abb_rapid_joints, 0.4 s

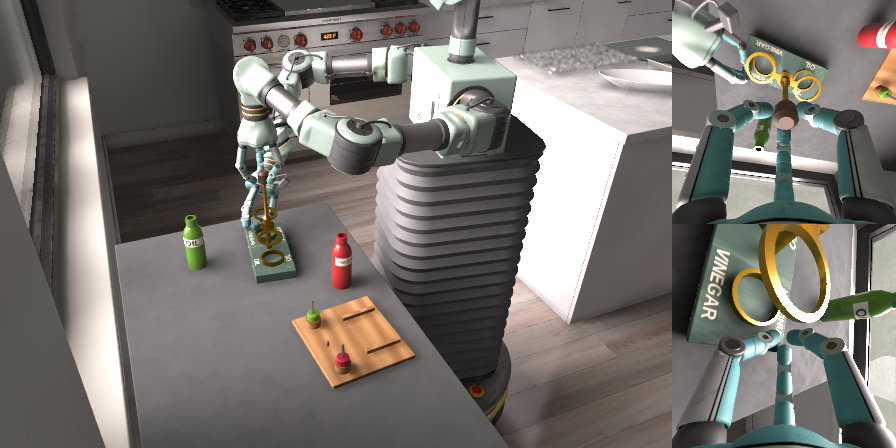R joints 88 22 -117 94 -146 22 -70, 590 52 42, 43 64 -63, 90 -22 39, 9, tips 0 -13 147, 11 6 147, -11 7 147. L joints 96 26 -76 81 -138 136 149, 557 149 232, 0 0 -100, -81 59 0, 28, tips 0 25 147, 20 -12 146, -16 -9 146. Torso joints 384. Base. Camera 623 1353 880, -17 -82 -55, -98 20 0
T_ROB_R: MoveAbsJ [88.1,22.1,-116.8,94.4,-145.9,21.7,-69.7], vmax, fine, tool0;
T_ROB_R: g_MoveTo 9.5;
T_ROB_R: Set_thumb [0.0,-13.1,146.6];
T_ROB_R: Set_index [10.9,5.9,146.6];
T_ROB_R: Set_middle [-10.8,6.8,147.1];
T_ROB_L: MoveAbsJ [95.9,26.0,-76.5,80.8,-138.4,135.7,148.9], vmax, fine, tool0;
T_ROB_L: g_MoveTo 28.2;
T_ROB_L: Set_thumb [0.0,24.6,147.1];
T_ROB_L: Set_index [20.0,-11.8,146.0];
T_ROB_L: Set_middle [-15.8,-9.4,146.0];
Set_torso [383.6];
Set_base [0.0,0.0,0.0];

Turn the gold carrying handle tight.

T_ROB_R: MoveAbsJ [87.8,21.8,-117.3,93.6,-145.8,21.8,-69.9], vmax, fine, tool0;
T_ROB_R: g_MoveTo 12.9;
T_ROB_R: Set_thumb [0.0,-18.0,149.5];
T_ROB_R: Set_index [11.2,6.0,146.7];
T_ROB_R: Set_middle [-10.5,6.8,147.1];
T_ROB_L: MoveAbsJ [96.8,25.9,-78.3,80.4,-135.8,133.6,138.7], vmax, fine, tool0;
T_ROB_L: g_MoveTo 19.9;
T_ROB_L: Set_thumb [0.0,-11.4,124.9];
T_ROB_L: Set_index [-18.0,10.6,115.6];
T_ROB_L: Set_middle [18.5,11.2,116.7];
Set_base [0.0,-0.1,0.0];
